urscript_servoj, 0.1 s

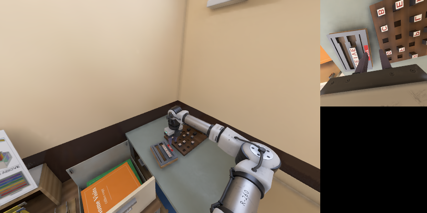R joints 35 94 -91 97 -87 87 8, 754 131 878, 1 1 -100, 81 -58 0, 32. Torso joints 606. Base. Camera 255 32 1423, 82 30 -49, 35 -94 0
servoj([0.6059, 1.6399, -1.5925, 1.7016, -1.5098, 1.5246, 0.1459])
rq_move(181)
set_torso([0.606])
set_base([0.000, 0.000, 0.0000])

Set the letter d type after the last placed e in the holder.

servoj([0.6313, 1.6296, -1.6149, 1.6396, -1.5258, 1.5221, 0.0035])
set_base([0.000, 0.000, 0.0002])
